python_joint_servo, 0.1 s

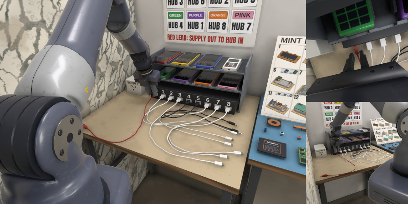R joints 8 63 64 -9 36 22, 677 -109 48, 28 -13 -95, -41 -91 1, 19. Torso joints 520. Base. Camera -161 -204 471, 87 10 -49, 7 -100 -7
arm.servo_j([0.142, 1.096, 1.124, -0.155, 0.628, 0.392])
arm.gripper.move(0.019)
torso.move(0.520)
base.move(0.000, 0.000, 0.000)

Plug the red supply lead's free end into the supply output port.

arm.servo_j([0.140, 1.000, 1.229, -0.095, 0.615, 0.248])
